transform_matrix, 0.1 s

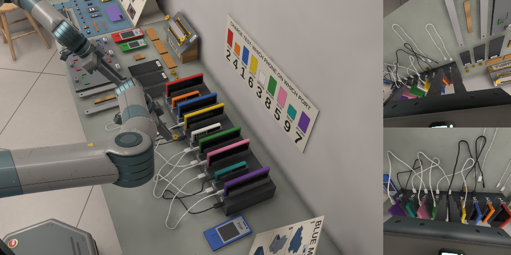R 676 -31 160, 40 -4 -92, 12 99 1, 7. L 588 268 210, 51 -14 -85, 26 97 0, 26. Base. Camera 435 -801 1122, 26 60 -75, 92 -40 0
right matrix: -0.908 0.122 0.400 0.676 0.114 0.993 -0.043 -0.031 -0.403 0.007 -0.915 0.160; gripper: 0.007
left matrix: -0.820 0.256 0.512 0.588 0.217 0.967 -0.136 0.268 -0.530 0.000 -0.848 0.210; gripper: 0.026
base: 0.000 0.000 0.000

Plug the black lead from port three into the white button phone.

right matrix: -0.856 -0.001 0.517 0.695 0.001 1.000 0.005 -0.023 -0.517 0.005 -0.856 0.131; gripper: 0.000
left matrix: -0.820 0.256 0.512 0.588 0.216 0.967 -0.136 0.268 -0.530 -0.001 -0.848 0.210
